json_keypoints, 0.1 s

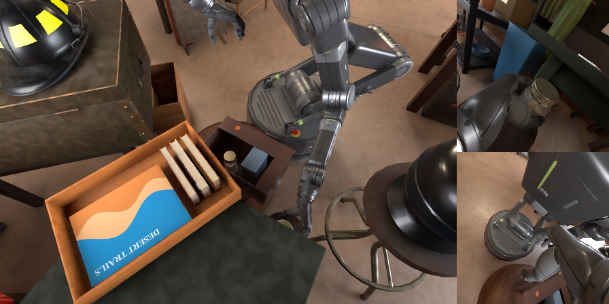R 358 34 730, 0 0 -100, -99 -10 0, 71, tips 15 4 124, 21 89 126, 4 89 125, -13 89 122, -27 89 109. L 345 651 426, 91 21 -36, 22 -98 -2, 63, tips 15 -7 124, 21 -85 125, 3 -85 125, -13 -85 122, -27 -87 110. Camera 495 774 1226, -6 -50 -86, -97 24 -7
{"right": {"points": [358.4, 34.0, 849.8, 403.3, 38.7, 729.7, 313.2, 29.3, 729.8], "thumb": [14.7, 3.8, 124.1], "index": [21.4, 89.4, 125.6], "middle": [4.3, 89.3, 125.2], "ring": [-12.6, 89.5, 121.7], "little": [-26.9, 88.9, 109.2]}, "left": {"points": [235.7, 625.2, 469.8, 353.8, 610.2, 425.6, 335.5, 691.2, 427.3], "thumb": [14.9, -7.3, 124.3], "index": [20.5, -85.2, 125.2], "middle": [3.4, -85.4, 125.4], "ring": [-12.6, -85.4, 121.6], "little": [-27.4, -87.4, 109.8]}}

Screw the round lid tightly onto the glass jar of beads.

{"right": {"points": [358.3, 34.0, 849.8, 403.3, 38.7, 729.8, 313.1, 29.3, 729.8], "thumb": [14.6, 4.1, 124.1], "index": [21.3, 89.5, 125.6], "middle": [4.3, 89.7, 125.2], "ring": [-12.5, 89.7, 121.7], "little": [-27.5, 92.3, 107.8]}, "left": {"points": [234.9, 626.4, 466.1, 351.5, 617.3, 422.6, 336.8, 684.2, 423.0], "thumb": [16.3, -45.5, 116.4], "index": [20.2, -63.5, 122.4], "middle": [4.0, -72.7, 123.2], "ring": [-12.1, -79.1, 121.3], "little": [-27.5, -88.1, 109.6]}}
